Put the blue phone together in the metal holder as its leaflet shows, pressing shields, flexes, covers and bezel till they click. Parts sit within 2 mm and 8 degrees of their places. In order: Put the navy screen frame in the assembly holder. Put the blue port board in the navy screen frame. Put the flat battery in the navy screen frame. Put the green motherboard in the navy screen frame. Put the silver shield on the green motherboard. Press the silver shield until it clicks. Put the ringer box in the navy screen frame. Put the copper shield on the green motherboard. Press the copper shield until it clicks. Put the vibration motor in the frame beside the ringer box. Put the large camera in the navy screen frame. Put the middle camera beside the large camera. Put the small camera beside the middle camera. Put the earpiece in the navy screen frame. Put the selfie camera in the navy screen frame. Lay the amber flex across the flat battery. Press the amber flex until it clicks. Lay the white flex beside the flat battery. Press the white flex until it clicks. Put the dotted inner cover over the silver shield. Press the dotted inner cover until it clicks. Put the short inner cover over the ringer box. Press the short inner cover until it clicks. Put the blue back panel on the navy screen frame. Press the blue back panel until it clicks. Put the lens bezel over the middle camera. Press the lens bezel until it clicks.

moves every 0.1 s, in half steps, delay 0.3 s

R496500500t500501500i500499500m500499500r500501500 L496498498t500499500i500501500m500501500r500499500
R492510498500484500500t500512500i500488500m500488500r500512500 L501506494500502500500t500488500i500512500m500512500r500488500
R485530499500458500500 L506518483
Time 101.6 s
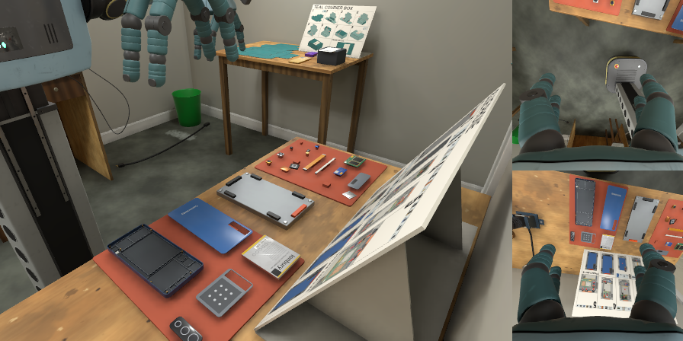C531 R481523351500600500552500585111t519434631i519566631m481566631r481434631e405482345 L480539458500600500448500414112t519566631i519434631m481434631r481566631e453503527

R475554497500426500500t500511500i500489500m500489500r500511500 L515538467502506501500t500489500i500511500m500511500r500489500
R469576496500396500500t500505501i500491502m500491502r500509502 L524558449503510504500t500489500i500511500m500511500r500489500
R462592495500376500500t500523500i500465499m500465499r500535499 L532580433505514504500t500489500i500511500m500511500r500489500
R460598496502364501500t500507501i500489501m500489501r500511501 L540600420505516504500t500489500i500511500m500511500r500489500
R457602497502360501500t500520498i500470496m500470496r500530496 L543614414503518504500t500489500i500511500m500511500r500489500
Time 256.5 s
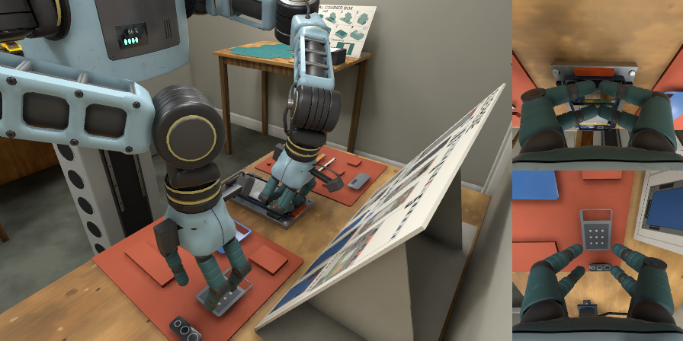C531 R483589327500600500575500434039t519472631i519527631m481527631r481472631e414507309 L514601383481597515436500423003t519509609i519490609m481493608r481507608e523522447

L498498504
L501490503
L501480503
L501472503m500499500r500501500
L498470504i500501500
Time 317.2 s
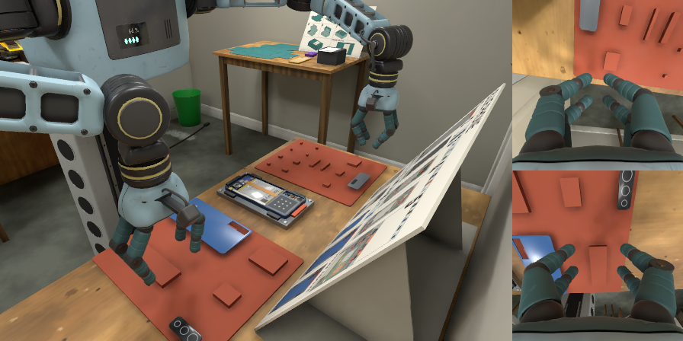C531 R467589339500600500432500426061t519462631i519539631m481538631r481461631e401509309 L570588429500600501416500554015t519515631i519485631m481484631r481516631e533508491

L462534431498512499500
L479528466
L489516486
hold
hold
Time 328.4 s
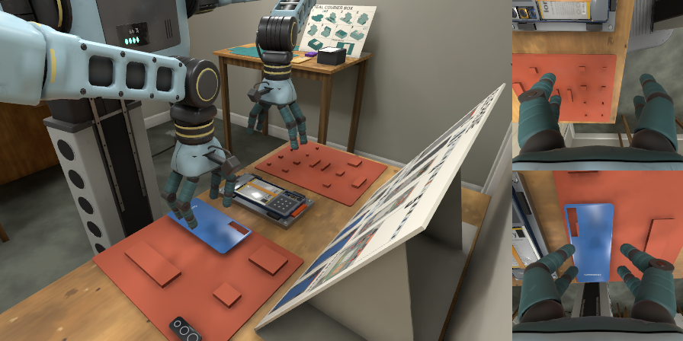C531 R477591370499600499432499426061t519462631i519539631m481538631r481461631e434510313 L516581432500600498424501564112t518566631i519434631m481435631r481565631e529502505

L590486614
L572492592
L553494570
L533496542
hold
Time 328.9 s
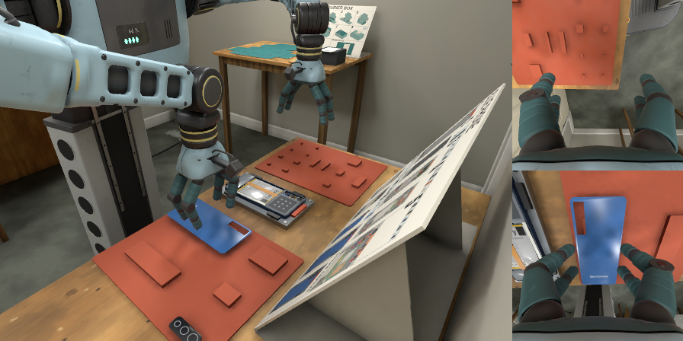C531 R478593371500600500432500426061t519462631i519539631m481538631r481461631e436511314 L534578453499600498424501564112t518566631i519434631m481434631r481566631e517505525

L506498510
hold
hold
hold
hold
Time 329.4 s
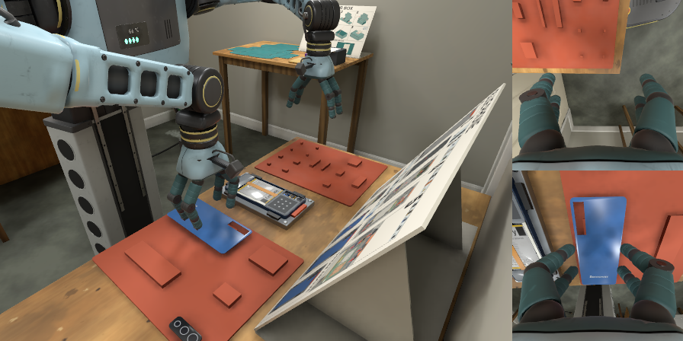C531 R478593371500600500432500426061t519462631i519539631m481538631r481461631e435511314 L540577461500600499424500564112t518566631i519434631m481434631r481566631e512506531

hold
L496500498
L497500496
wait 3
R496512500
R494522499501498498500
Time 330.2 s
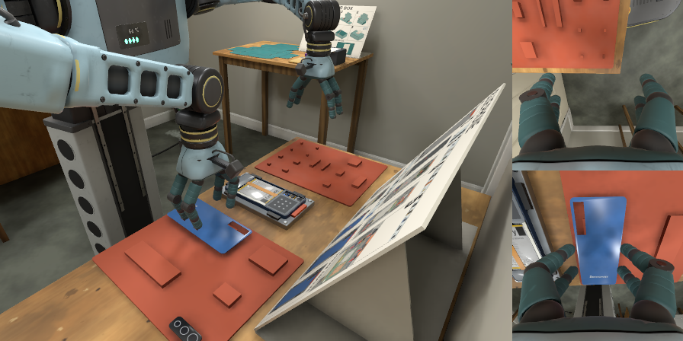C531 R478593371500600500432500426061t519462631i519539631m481538631r481461631e435511314 L540577460500600499423500564112t518566631i519434631m481434631r481566631e513506531

R494532499
R494532499
R496524500
hold
hold
hold
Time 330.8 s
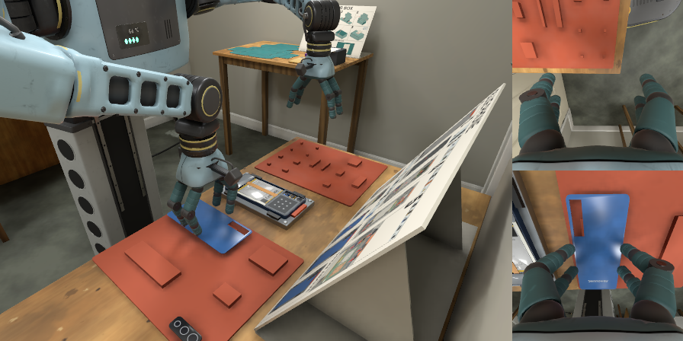C531 R477597371500600500433500426061t519462631i519539631m481538631r481461631e436513314 L540577460500600499423500564112t518566631i519434631m481434631r481566631e513506531

Rt500505500i500495500m500495500r500505500
hold
Rr500505500
Rt500505500i500495500m500495500r500505500
Rt500500499i500495500m500500501r500501500
Ri500495500
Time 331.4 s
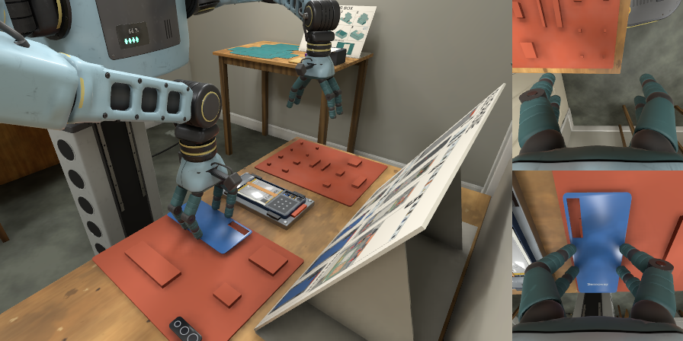C531 R477599371500600500433500426055t519465631i519536631m481535631r481465631e436514314 L540577460500600499423500564112t518566631i519434631m481434631r481566631e513506531

Rt500503500i500496500m500496500r500504500
Rt500507500i500491499m500491499r500509499
R498500499r500510499
R498494499t500507499
R498486499
R500480500
R499478502e501482498
R497482501
hold
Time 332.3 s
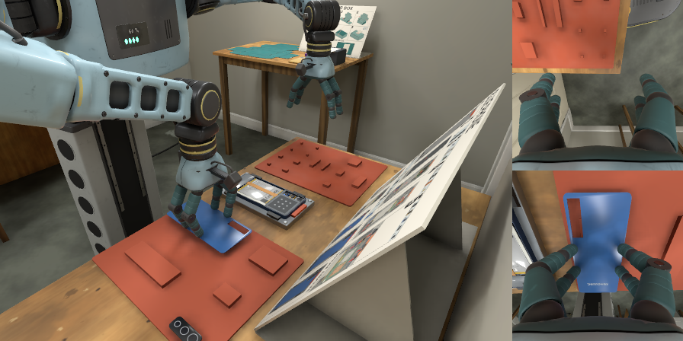C531 R477598371500600500433500426053t519465631i519535631m481535631r481465631e435514314 L540577460500600499423500564112t518566631i519434631m481434631r481566631e513506531

hold
hold
hold
R501480503
R510462507
R542454529500498500500
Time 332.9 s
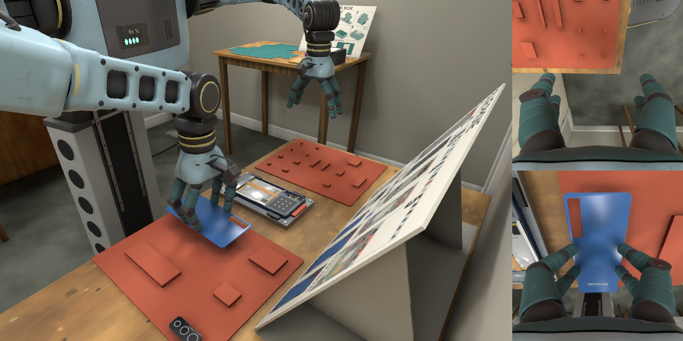C531 R477595371500600500433500426053t519465631i519535631m481535631r481465631e435511314 L540577460500600499423500564112t518566631i519434631m481434631r481566631e513506531

R575460551500496500500
R603474573500494500500
R611486579500494500500
R590504567500494500500
R562518547 L496498500
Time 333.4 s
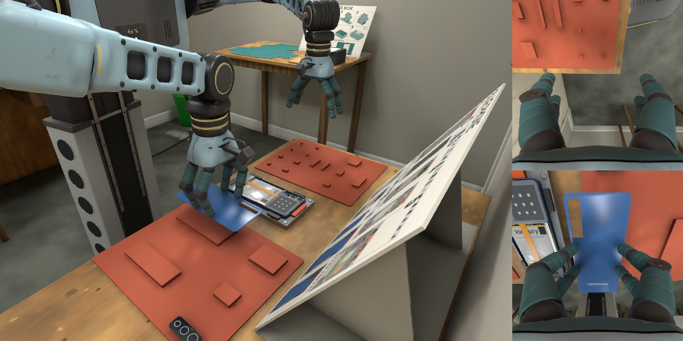C531 R487588377500600500434500425053t519465631i519535631m481535631r481465631e445509318 L540577460500600499423500564112t518566631i519434631m481434631r481566631e513506531

R532518526
hold
R503506504
hold
R498502499501500498500
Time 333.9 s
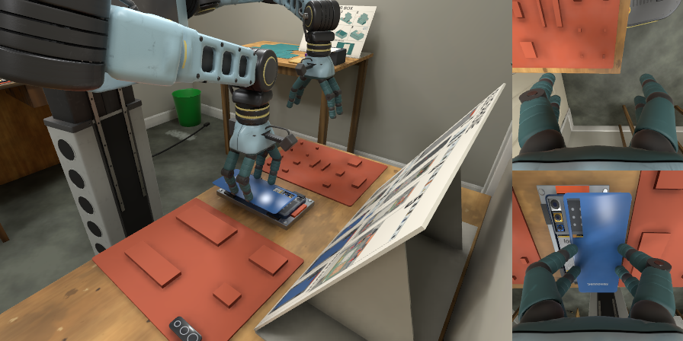C531 R499590387499600500436499423053t519465631i519535631m481535631r481465631e457512328 L540577460500600499423500564112t518566631i519434631m481434631r481566631e513506531

R498500499
R500500500
R505500509
R512502517501500498500
R519504525
R522506528
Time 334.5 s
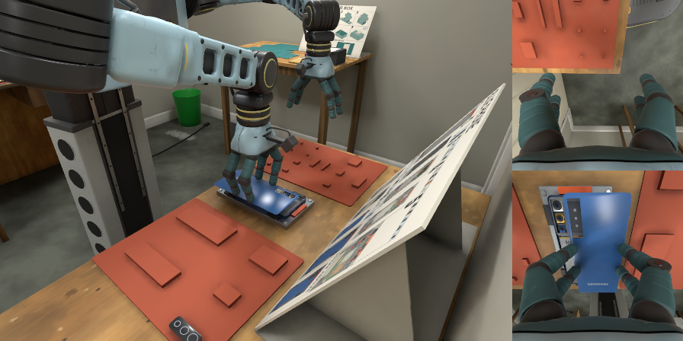C531 R500591387500600500436500423053t519465631i519535631m481535631r481465631e457512328 L540577460500600499423500564112t518566631i519434631m481434631r481566631e513507531

R519514525
R512520517
R505522509
R501520503
R499514502501500498500
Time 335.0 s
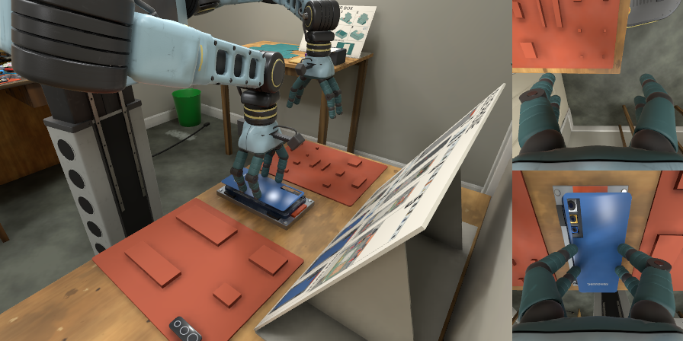C531 R503592391500600500436500423053t519465631i519535631m481535631r481465631e460514332 L540577460500600499423500564112t518566631i519434631m481434631r481566631e513507531

hold
R498502499
hold
hold
hold
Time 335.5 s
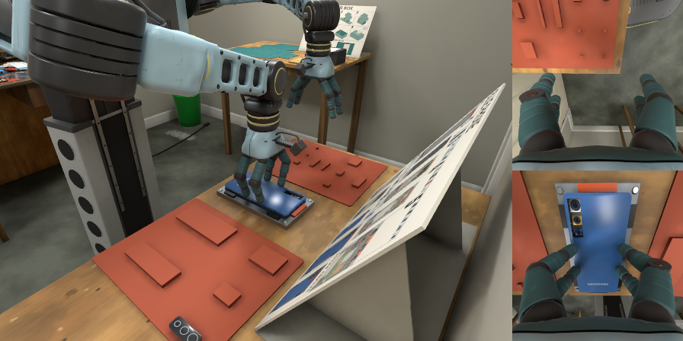C531 R504596392501600500436501423053t519465631i519535631m481535631r481465631e462516333 L540577460500600499423500564112t518566631i519434631m481434631r481566631e513506531

hold
R496500498
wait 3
Rt500506499i500492499m500492499r500508499
Rt500502499i500496499m500496499r500504499
Rt500499500i500501500m500501500r500499500
Rt500497500i500502500m500502500r500497500
Ri500503500m500503500
hold
R498498499m500503500
R498492499i500502500
R499490497i500502500
Ri500501500
Ri500499500m500499500
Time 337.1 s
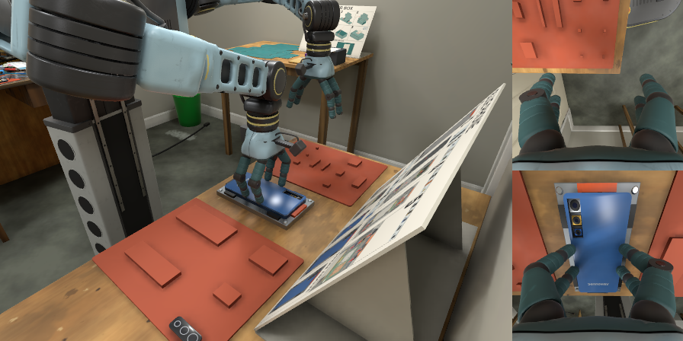C531 R504596392501600500436501423058t519463631i519537631m481537631r481463631e461516333 L540577460500600499423500564112t518566631i519434631m481434631r481566631e513507531

Ri500499500m500499500
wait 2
R496500500499502502500t500512500i500488500m500488500r500512500
hold
Rt500511500i500488500m500488500r500512500
Rt500504500i500493499m500493499r500507499
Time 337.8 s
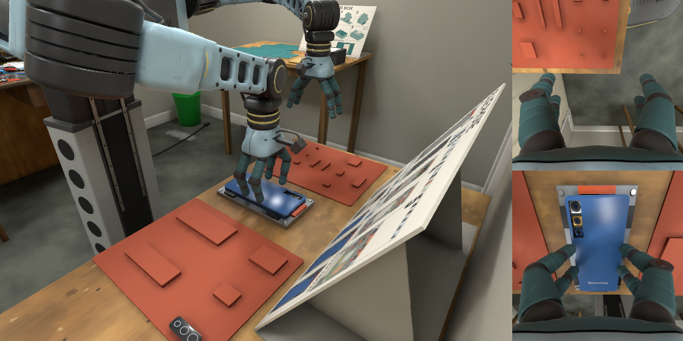C531 R504594392501600501436501423058t519463631i519537631m481537631r481463631e461515333 L540577460500600499423500564112t518566631i519434631m481434631r481566631e513507531

Rt500502500i500497500m500497500r500503500
R498500499t500506499i500490498m500490498r500509498
R498506499t500501500i500499500m500498500r500501500
R498512499i500501500m500501500r500499500
R498518499
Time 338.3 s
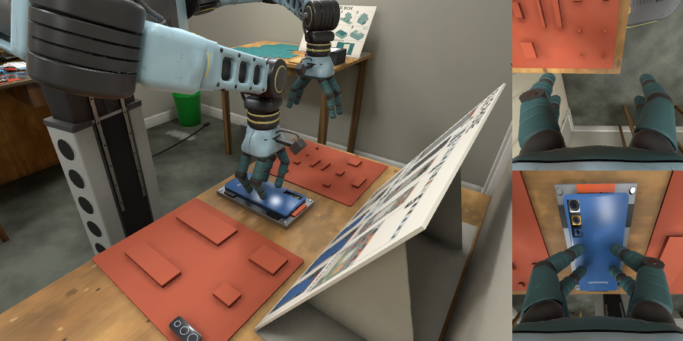C531 R504595392500600500435500424033t519475631i519525631m481525631r481475631e461515333 L540577460500600499423500564112t518566631i519434631m481434631r481566631e513507531

R498518499
R498518499
Rt500498501i500503501m500503501r500498501
Rr500497501
Rt500497501m500504501
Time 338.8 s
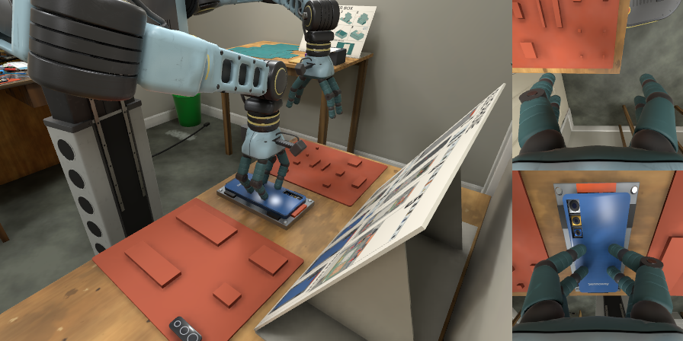C531 R504596392501600500435500424028t519477630i519522630m481522630r481478630e462516333 L539577461500600499423500564112t518566631i519434631m481434631r481566631e513506531

Rm500504502
Rt500496501i500503502r500496502
R497518496i500504502m500505502
R497520496m500505502r500495502
R497520496t500496501m500506502
Ri500505502r500494502
Rt500496501
Rm500507502
Rt500495501i500506502r500493502
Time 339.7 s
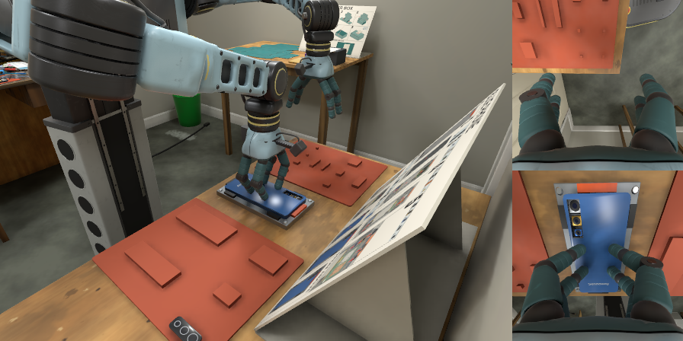C531 R504596392500600500435500424030t519476631i519522631m481522631r481478631e462516334 L539577461500600499423500564112t518566631i519434631m481434631r481566631e513506530

Rm500508503
Rr500492502
Rt500493501i500509502m500511502r500490502
R496508498i500510502m500512502r500489502e500498500
R496496498i500511502r500488502e502490501
R497482496t500495501m500513502
R496472498t500498501i500509501r500491501
R496472498t500503500i500501500m500501500r500499500
Rt500504499i500496499m500494499r500505499
Rt500504499i500494499m500492499r500507499
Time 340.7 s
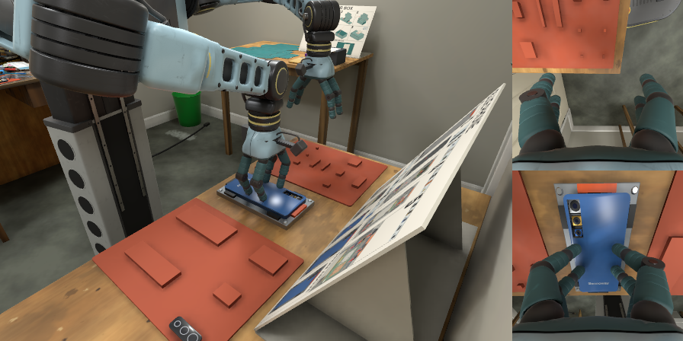C531 R504595392500600500436500424043t519470632i519529632m481531632r481470632e462515334 L540578460500600499423500564112t518566631i519434631m481434631r481566631e513506530

Ri500495499m500494499r500506499
hold
hold
R494484493t500506500i500493500m500493500r500507500
R489468481t500512500i500487500m500487500r500513500
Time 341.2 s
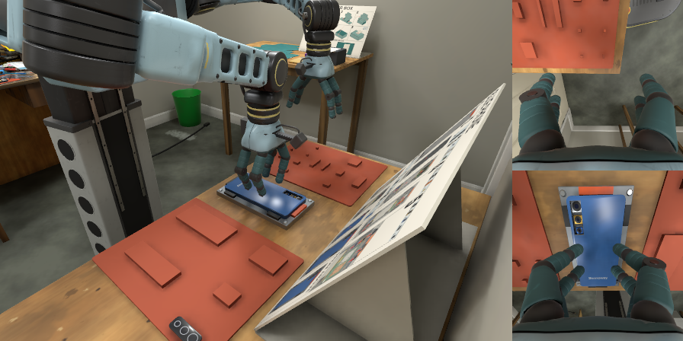C531 R504592392500600500435500424038t519473631i519527632m481527632r481473632e462513333 L540577460500600499423500564112t518566631i519434631m481434631r481566631e513506531

R479456450t500512500i500487500m500487500r500513500
R468452414t500503499i500494498m500494498r500506498
R455450379t500509497i500487495m500486495r500514495
R444450356499502502500t500504499i500495498m500494498r500505498
R439460343t500509498i500488496m500487496r500512496
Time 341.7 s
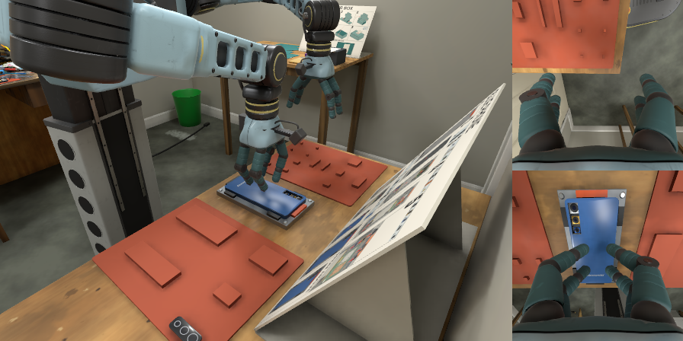C531 R503587388501600500435500424015t519484631i519516631m481516632r481484632e457510327 L540577461500600499423500564112t518566631i519434631m481434631r481566631e513506531

R436476337t500511496i500484493m500484493r500516493
R435498334t500500501i500500501m500500501r500500501
R436516332t500495502i500508504m500507503r500494503e366502461
R437532335499502502500
R436542337t500497501r500495502
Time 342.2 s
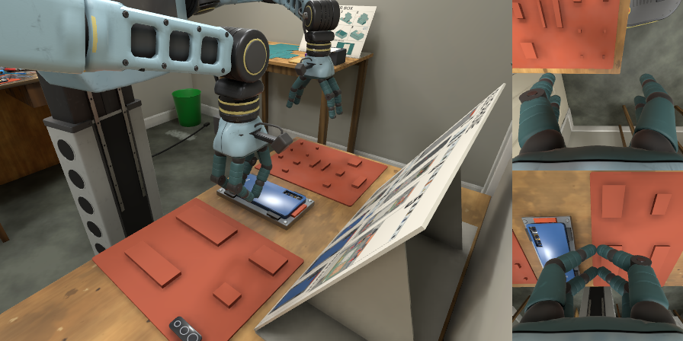C531 R494580363501600500435501424000t519492629i519505627m481506628r481494628e437506314 L539577460500600499423500564112t518566631i519434631m481434631r481566631e512506531

R440546346
R444546361
R457546395
R471544431
R484532464
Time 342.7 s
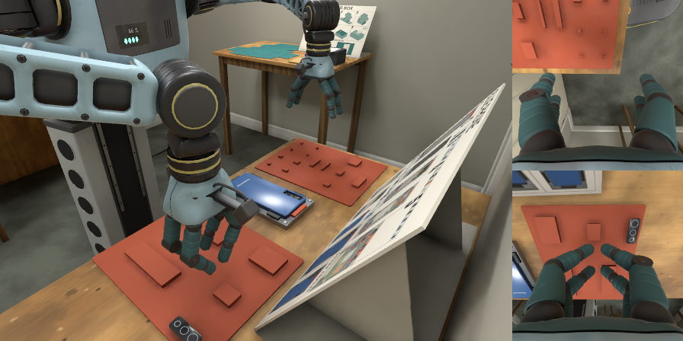C531 R482585331500600501434501425008t519488631i519512631m481512631r481488631e412508308 L539577460500600499423500564112t518566631i519434631m481434631r481566631e513506531

R492518483
hold
hold
hold
hold
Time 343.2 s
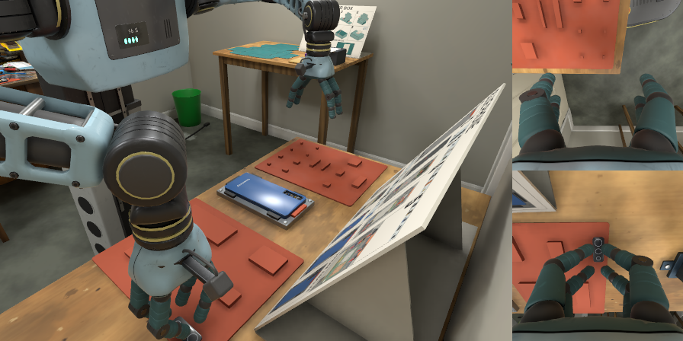C531 R477592317500600501434500425009t519487631i519513631m481512631r481488631e405510309 L539577460500600499423500564112t518566631i519434631m481434631r481566631e513506531

hold
hold
R501498503
R500498504
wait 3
R497510501
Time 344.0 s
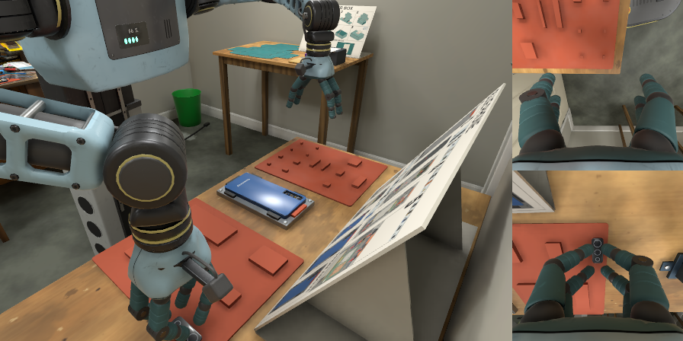C531 R476593317500600500434500425009t519487631i519513631m481512631r481488631e406510309 L539577460500600499423500564112t518566631i519434631m481434631r481566631e513506531

R497522501499500497500
R497530501
R497532501
R497524501
hold
hold
